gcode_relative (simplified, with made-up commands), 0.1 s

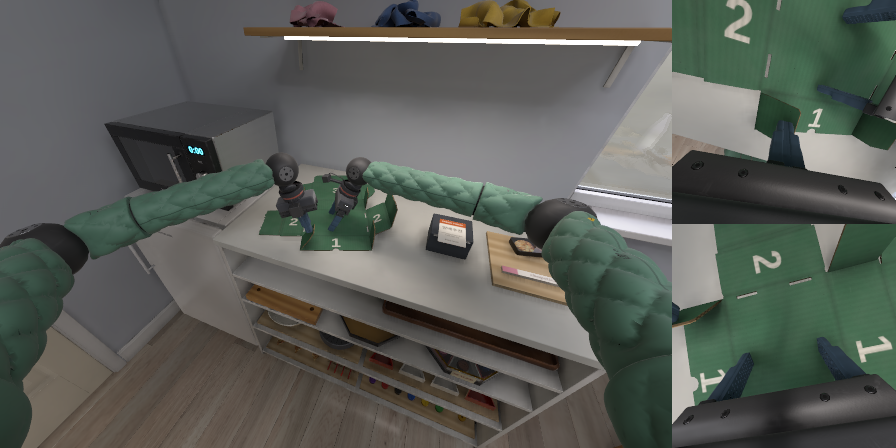R 860 15 18, 0 43 -90, 100 0 0, 89. L 753 87 63, -1 -27 -96, 1 -96 27, 0. Base. Head 0 38. Camera 148 1 560, 78 0 -62, 0 -100 0

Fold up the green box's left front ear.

T1 G91 G1 X0.0 Y0.0 Z0.0 A0.0 B0.0 C0.0 S89.6
T2 G91 G1 X-0.1 Y-5.6 Z-9.5 A-3.8 B-0.2 C0.0 S0.4
